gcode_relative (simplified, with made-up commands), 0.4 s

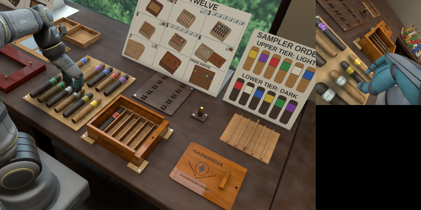R 337 97 77, -1 15 -99, -1 -99 -15, 14, tips 13 20 104, 12 58 105, 6 36 62. Base. Camera -89 -425 656, 63 33 -71, 53 -85 8

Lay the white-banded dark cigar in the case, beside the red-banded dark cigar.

G91 G1 X1.2 Y39.3 Z-29.3 A-7.2 B-0.1 C0.1 S14.8
